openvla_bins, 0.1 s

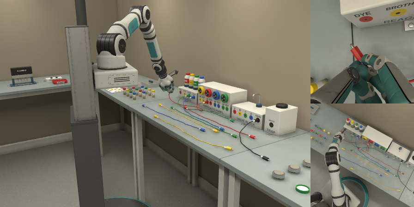R 105 -88 2180, 33 67 66, -45 73 -51, 19, tips 0 30 93, 10 -2 148, -4 -9 129, 7 -12 111, -8 -2 147. Base. Camera 578, -3 -96 -27

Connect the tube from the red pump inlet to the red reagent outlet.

132 129 130 132 148 130 39 128 128 128 128 128 128 128 128 128 128 128 128 128 128 128 128 128 128
